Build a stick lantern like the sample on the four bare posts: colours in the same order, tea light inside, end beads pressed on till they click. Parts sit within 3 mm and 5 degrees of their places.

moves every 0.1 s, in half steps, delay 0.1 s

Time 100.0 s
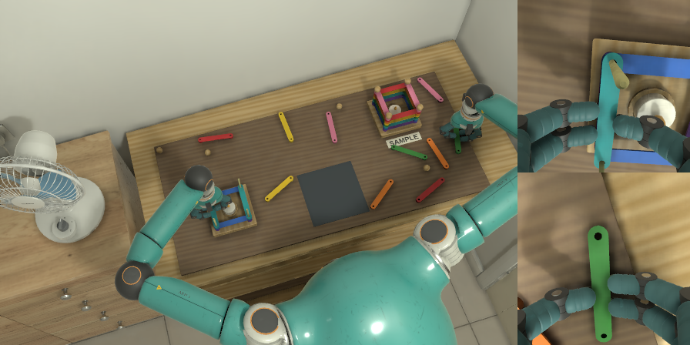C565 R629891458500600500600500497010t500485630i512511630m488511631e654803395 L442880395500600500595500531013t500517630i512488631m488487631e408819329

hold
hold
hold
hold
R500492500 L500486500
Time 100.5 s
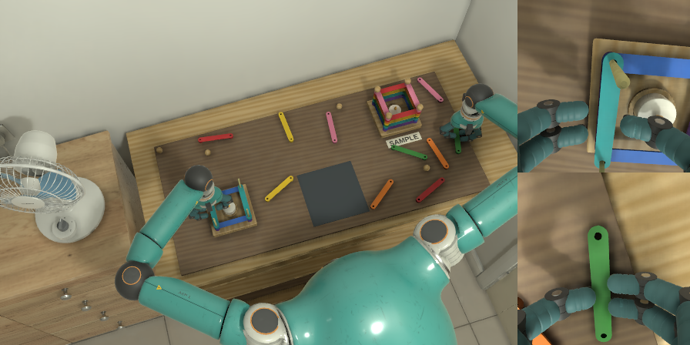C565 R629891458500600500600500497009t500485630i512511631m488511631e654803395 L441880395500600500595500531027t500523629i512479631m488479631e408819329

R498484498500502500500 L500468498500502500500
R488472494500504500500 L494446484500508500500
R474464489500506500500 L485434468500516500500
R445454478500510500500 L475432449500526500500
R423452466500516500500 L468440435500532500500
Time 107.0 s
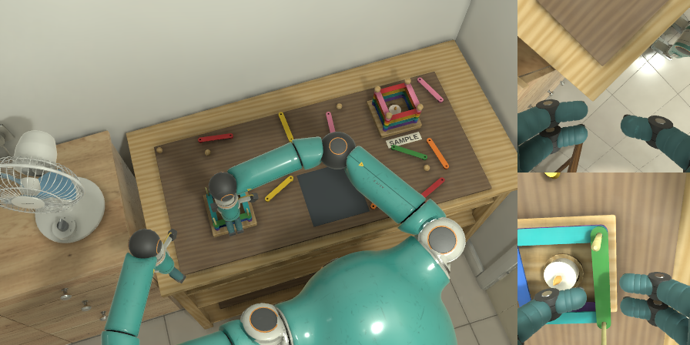C565 R458873387499600500529500404027t500477630i512521631m488522631e530810409 L418856344500600500585500447027t500523629i512479631m488479631e413798270

R573448530498510498500
R591466539500512500500
R597490541500514500500e592480555
R601506543500516498500
R601510543500514498500
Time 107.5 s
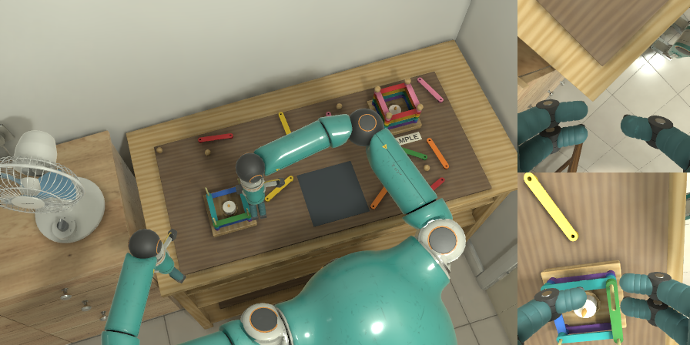C565 R478864396499600500519500402027t500477630i512521631m488522631e549803422 L418856344500600500585500447027t500523629i512479631m488479631e413798270

R603514543498514498500
R601516543498514498500
R601516543500514498500
R601514543500514500500
R601514541500514500500e612502507
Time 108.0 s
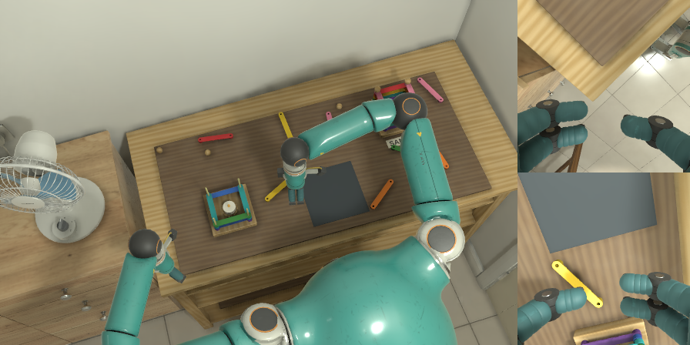C565 R505867408500600500506500400027t500477630i512521631m488522631e576803431 L418856344500600500585500447027t500523629i512479631m488479631e413798270

R601514543500514498500e610496497
R599514543500514498500
R601514543500514498500
R601516543500514498500
R601516543500514500500
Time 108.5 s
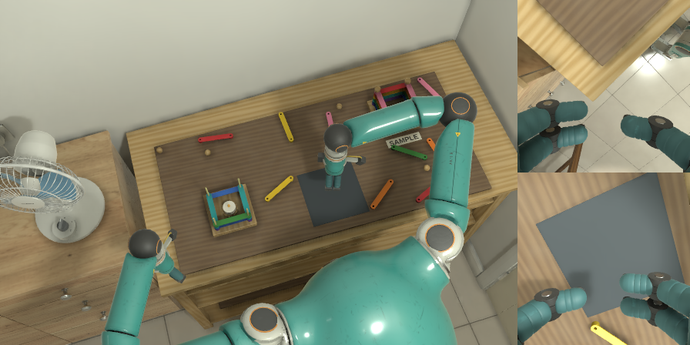C565 R533871419500600500492500400027t500477630i512521631m488522631e606804430 L418856344500600500585500447027t500523629i512479631m488479631e413798270

R601514543500514500500
R603514543500514498500
R601514543500514498500
R599514543500514500500
R601514543500516500500
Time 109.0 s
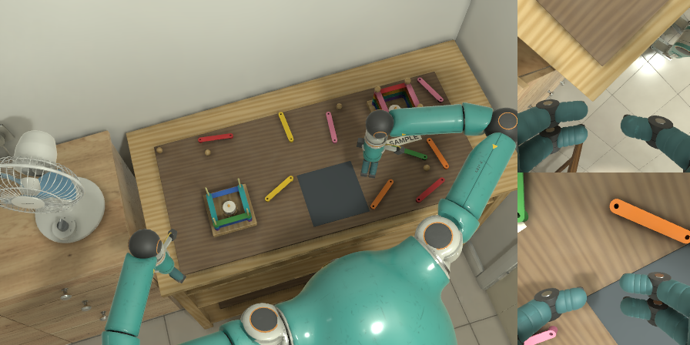C565 R560875431500600500479500402027t500477630i512521631m488522631e633805418 L418856344500600500585500447027t500523630i512479631m488479631e413798270

R603516543500516498500
R601516543500514498500
R597514541502512500500
R575510532502510500500
R549506521500508498500
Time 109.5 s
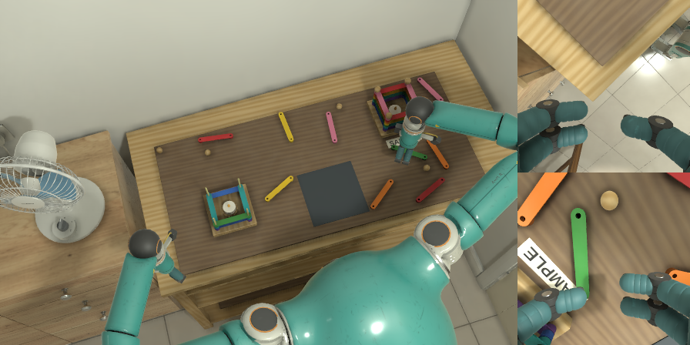C565 R587879442499600500466500406027t500477630i512521631m488522631e649804403 L418856344500600500585500447027t500523630i512479631m488479631e413798270

R522502509
hold
R500500500
hold
R498506502
R490530504
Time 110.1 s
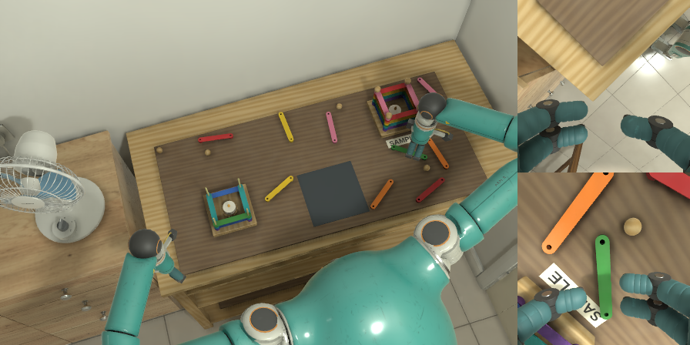C565 R594880445500600500463500407027t500477630i512521631m488522631e651803400 L418856344500600500585500447027t500523629i512479631m488479631e413798270

R482554509
R486554506
R496534502t500507500i500496500m500495500
R500518500i500495500
R500510500i500495500m500495500
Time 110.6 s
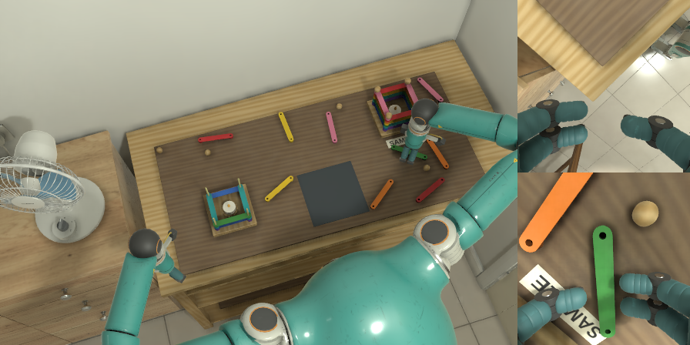C565 R591890446500600499463500407026t500478630i512521631m488521631e648806405 L418856344500600500585500447027t500523629i512479631m488479631e413798270

Rt500503500i500495500m500494500
Rt500502500i500495500m500494500
Rt500502500i500495500m500494500
Rt500500499i500495500m500494500
Ri500499499m500499499
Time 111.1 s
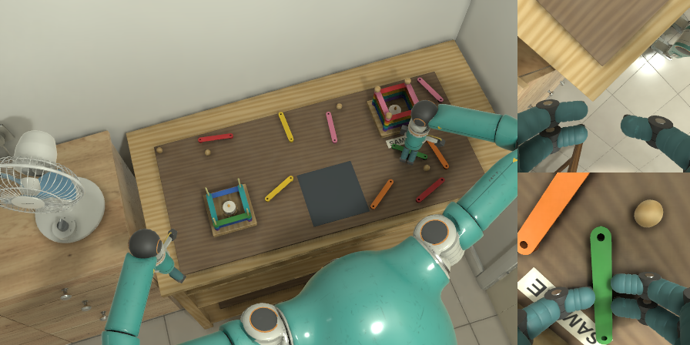C565 R591891446500600500463500407012t500484630i512514631m488513631e648806405 L418856344500600500585500447027t500523629i512479631m488479631e413798270

Rt500503498i500498498m500498498
hold
Rt500504499m500497499
R500500500i500498500
R500494500
R496484498500498500500
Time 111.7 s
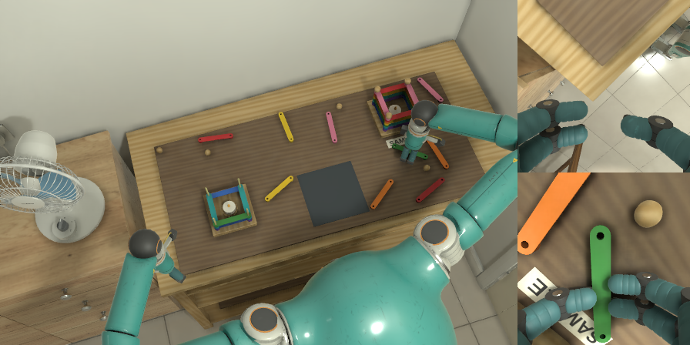C565 R591891446500600500463500407009t500485629i512512630m488511630e648806405 L418856344500600500585500447027t500523629i512479631m488479631e413798270

R480464495502496500500t500503499i500497499
R458446487500494500500
R429444480500490500500e475490525
R409454475500488500500
R399466473500488500500
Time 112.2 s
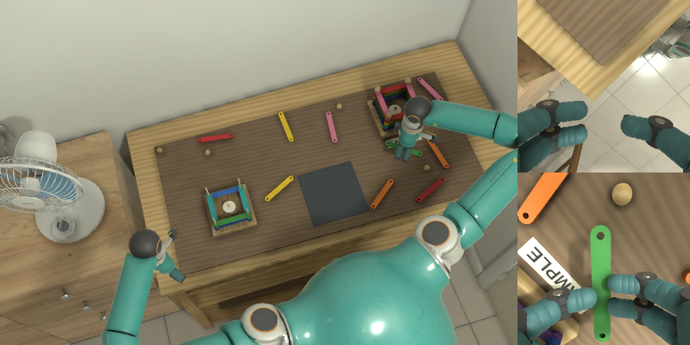C565 R583881443500600500468500405009t500485630i512512631m488511631e645805407 L418856344500600500585501447027t500523629i512479631m488479631e413798270

R395478469498486500500
R393482469498484502500
R395482469500486502500e421496550
R393480469500486500500
R395480469500486500500
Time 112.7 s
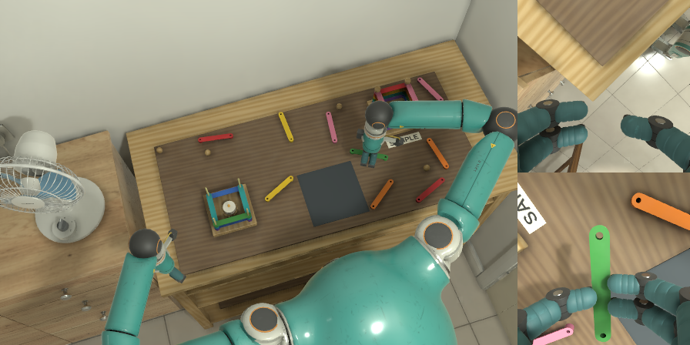C565 R555874435500600500480500402008t500485630i512511631m488511631e628805422 L418856344500600500585500447027t500523629i512479631m488479631e413798270

R395482469500484502500
R395484471500486502500
R393482469500486500500 L500500500
R395482469500486500500e394492515
R395480469500484500500e396490507
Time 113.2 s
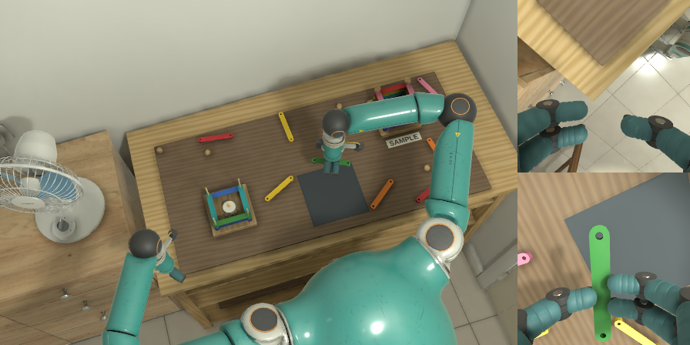C565 R526869427500600500494500400008t500485630i512511631m488511631e601805431 L418856344499600500585501447027t500523630i512479631m488479631e413798270

R397480471500484502500e396492499
R397482469500486502500e396494491
R395482469500486502500
R395484471500486500500
R395482469500486500500
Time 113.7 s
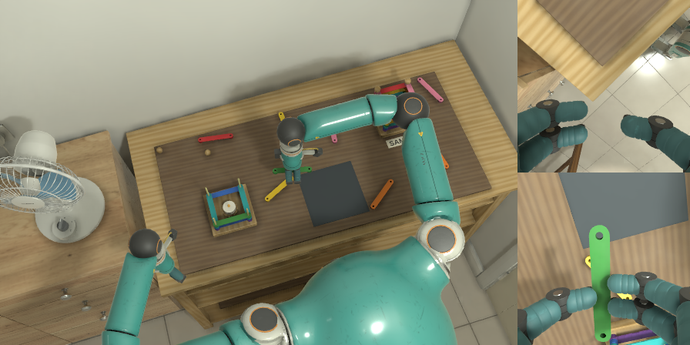C565 R498864419500600500508500400008t500485630i512511631m488511631e572803430 L418856344500600500585500447027t500523630i512479631m488479631e413798270

R395486469500486502500
R395490469502484502500
R395494469502484502500
R395496469502486502500
R407496475502488502500
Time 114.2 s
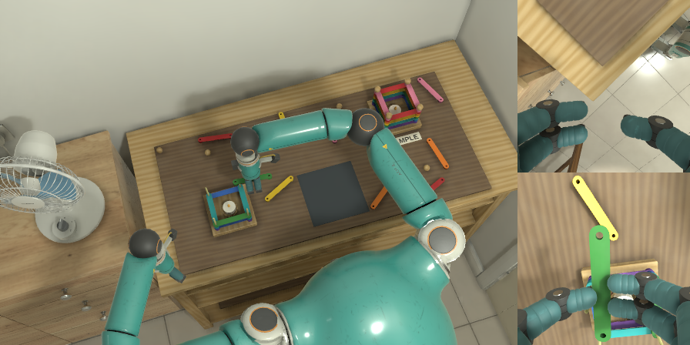C565 R470861410500600500522500402008t500485630i512511631m488511631e544804419 L418856344499600500585501447027t500523629i512479631m488479631e413798270

R427498480500490500500
R460500489
R486500496
R500498502502500502500
hold
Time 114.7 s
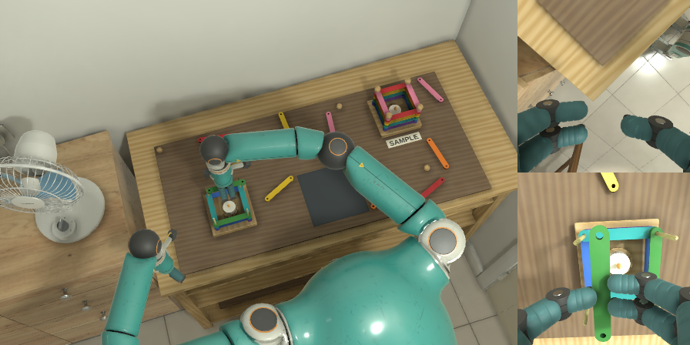C565 R454860405501600499529499404008t500485630i512511631m488511631e528806406 L418856344500600500585500447027t500523629i512479631m488479631e413798270

hold
R487508518500498500500
R475514531500496500500
R479516525
R490514512
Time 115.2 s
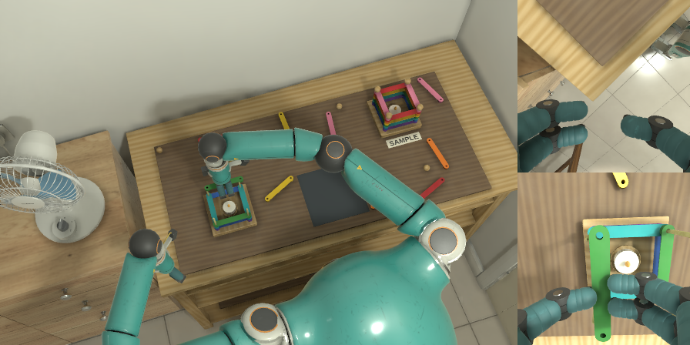C565 R451862409500600500530500405008t500485630i512511631m488511631e526808403 L418856344500600500585500447027t500523629i512479631m488479631e413798270

R496514506
R500516502
R500518500
R500524500
R500534500
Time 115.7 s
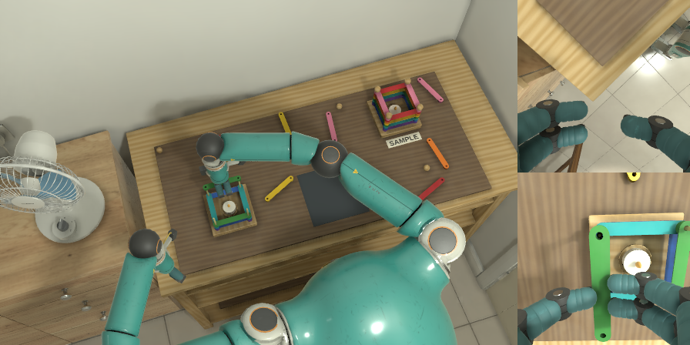C565 R450866410500600500531500405008t500485630i512511631m488511631e524810402 L418856344500600500585500447027t500523629i512479631m488479631e413798270

R500544500
R500546500
R500546500t500502499i500498499
R500530500t500501500i500499500m500499500
R500514500t500499500i500501500m500501500
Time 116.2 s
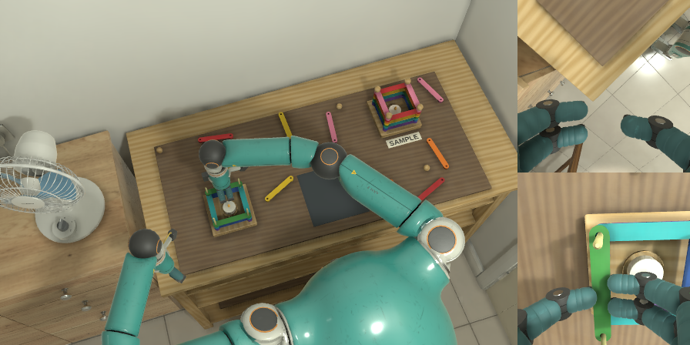C565 R450877410500600500530500405008t500485630i512511631m488511631e524816404 L418856344500600500585500447027t500523629i512479631m488479631e413798270

Rt500498500i500503500m500502500
Rt500496500i500504500m500504500
Rt500495500i500505500m500505500
Rt500493500i500508500m500509500
Rt500495500m500508500
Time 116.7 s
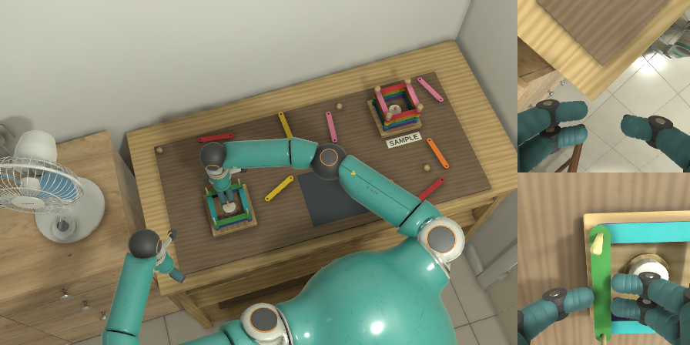C565 R450879410500600500530500405015t500482630i512515631m488514631e524817404 L418856344500600500585500447027t500523629i512479631m488479631e413798270

hold
hold
hold
R500484500 L517502518500502500500
R500468502500498500500 L535504535500504500500
